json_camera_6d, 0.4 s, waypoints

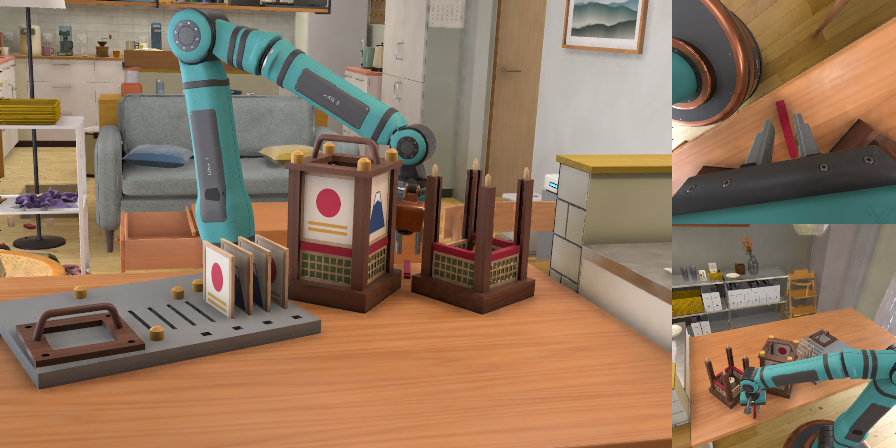R 156 52 1824, -3 97 23, 100 4 -6, 28. Camera 519, 3 -97 -24
{"arm": {"position": [0.156, 0.052, 1.824], "rotation": [0.072, -0.226, 0.971, 0.997, 0.043, -0.064], "gripper": 0.028}}

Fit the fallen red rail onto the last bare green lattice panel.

{"arm": {"position": [0.155, 0.079, 1.831], "rotation": [0.081, -0.227, 0.971, 0.996, 0.048, -0.072], "gripper": 0.028}}
